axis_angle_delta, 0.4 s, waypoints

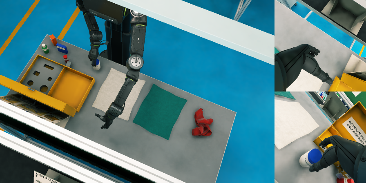R 263 -16 111, 0 0 -100, 99 17 0, 70, tips 13 -2 105, 20 80 106, 5 81 105, -8 34 55, -18 33 50. L 694 234 245, 4 -78 -63, -42 -59 69, 81, tips 13 10 103, 18 -89 104, 3 -90 105, -11 -90 102, -24 -88 86. Base. Camera 1056 537 1894, -36 -9 -93, -39 92 6

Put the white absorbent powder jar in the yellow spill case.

right position: 0.0 -0.2 -1.9; rotation: 0.99 -0.16 0.01 0.4; gripper: 6.4; thumb: 0.0 0.1 -0.1; index: 0.0 -0.2 0.0; middle: 0.0 -0.3 0.0; ring: 0.0 0.0 -0.1; little: -0.1 0.0 0.0
left position: 0.0 0.0 0.0; rotation: 0.99 0.10 -0.12 0.1
base: 0.0 0.0 0.0
